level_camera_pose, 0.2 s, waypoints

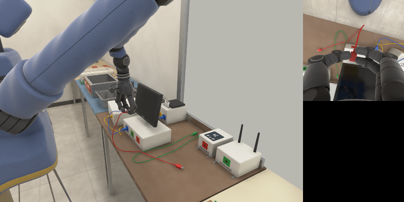R -123 421 906, 5 100 3, -61 0 79, 9, tips 0 -17 158, 15 13 159, -15 16 160. Base. Camera 658, 0 37 93, 100 0 0
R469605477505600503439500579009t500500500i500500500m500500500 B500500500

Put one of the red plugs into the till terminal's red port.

R469621476502600502439500579000t500509495i500495496m500492496
